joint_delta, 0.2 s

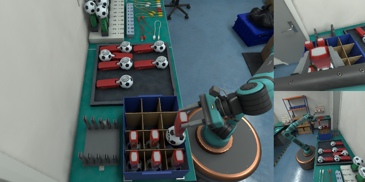R joints -48 -28 106 -43 61 -128, 445 233 379, 84 6 -53, 7 -100 1, 48. Base. Camera 597 547 1014, 2 -55 -83, -100 -4 0

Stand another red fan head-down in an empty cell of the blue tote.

R499490548484474531490 B500500500
